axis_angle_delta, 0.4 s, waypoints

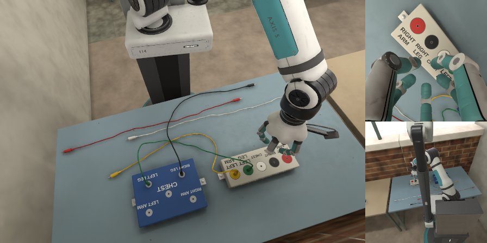R 553 360 963, 12 9 -99, 9 -99 -8, 36, tips 0 -26 147, 24 -8 147, 15 21 147, -15 21 147, -24 -8 146. Base. Camera 731 74 1522, -46 0 -89, 9 99 -5

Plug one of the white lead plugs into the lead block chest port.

position: -11.2 10.7 -0.4; rotation: 0.84 -0.04 0.54 4.5; gripper: 3.7; thumb: 0.0 0.0 0.0; index: 0.0 0.0 0.0; middle: 0.0 0.0 0.0; ring: 0.0 0.0 0.0; little: 0.0 0.0 -0.1
base: 0.0 0.0 0.0
